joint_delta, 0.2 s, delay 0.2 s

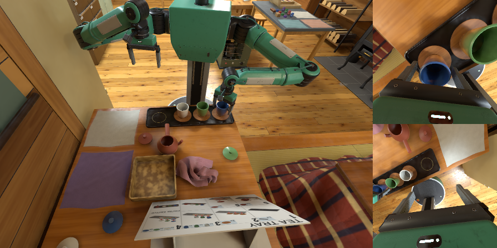R joints 89 44 -60 119 -76 115 -102, 461 -197 313, 0 0 -100, 0 -100 0, 110. L joints 70 52 -84 130 75 -90 48, 418 195 58, -1 0 -100, -50 -87 1, 90. Torso joints 527. Base. Camera 1134 102 725, -64 -10 -76, -17 98 2

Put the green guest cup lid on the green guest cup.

L527502524510542474505500
